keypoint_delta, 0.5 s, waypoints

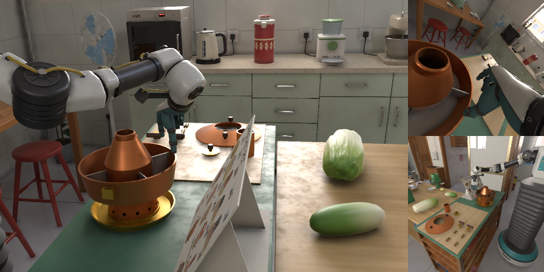R -114 393 1005, -6 99 10, -38 -11 92, 57, tips 15 -3 124, 15 94 125, 6 44 75, -10 40 66, -21 39 60. Base. Camera 567, -1 36 93, 100 4 0

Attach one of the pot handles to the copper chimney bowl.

R548482542453500512544498511t500501500i500500500m501500500r500500501l500500500 B500500500
